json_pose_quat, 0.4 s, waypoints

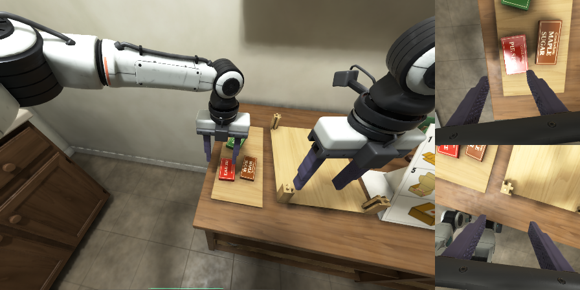R 324 -220 212, 0 -1 -100, 0 -100 1, 76. L 462 -12 116, -1 1 -100, -11 -99 -1, 68. Base. Head 0 49. Camera 148 0 536, 66 0 -75, 0 -100 0
{"right": {"position": [0.324, -0.220, 0.212], "rotation": [0.003, 1.000, 0.000, 0.001], "gripper": 0.076}, "left": {"position": [0.462, -0.012, 0.116], "rotation": [0.005, -0.998, 0.056, 0.006], "gripper": 0.068}, "base": [0.000, 0.000, 0.000], "head": [0.001, 0.850]}

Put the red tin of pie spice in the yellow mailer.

{"right": {"position": [0.324, -0.219, 0.212], "rotation": [0.002, 1.000, 0.001, 0.000]}, "left": {"position": [0.484, -0.036, 0.083], "rotation": [0.002, -0.998, 0.056, 0.000]}, "head": [0.004, 0.849]}
